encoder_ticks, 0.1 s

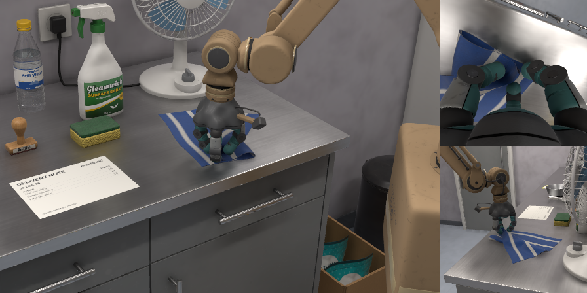R joints 2 39 146 0 90 -35, 547 -20 28, 1 0 -100, 84 54 0, 27, tips 0 -24 119, 20 12 120, -21 12 120. Torso joints 154. Camera 353 1320 770, 12 -87 -48, -99 -16 3
2073,2488,3708,2047,3068,1653,27,0,-24,119,20,12,120,-21,12,120,154

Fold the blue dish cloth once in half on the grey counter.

2073,2479,3699,2047,3068,1653,27,0,-24,119,22,12,120,-21,12,120,154
